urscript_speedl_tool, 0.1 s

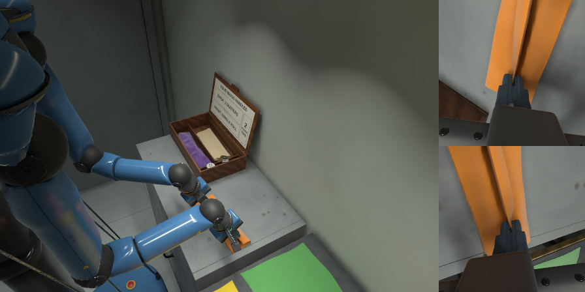R 55 846 522, 34 91 24, 73 -42 54, 3. L -51 846 661, 34 91 23, -74 41 -54, 3. Base. Camera 880, 0 65 76, 100 0 0

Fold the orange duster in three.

speedl(in_tool([-0.002, -0.003, -0.006, 0.00, 0.00, 0.00]), a=5) # right
rq_move(231) # right
speedl(in_tool([-0.002, 0.002, -0.005, 0.01, -0.03, 0.02]), a=5) # left
rq_move(210) # left
set_base([0.000, 0.000, 0.00])
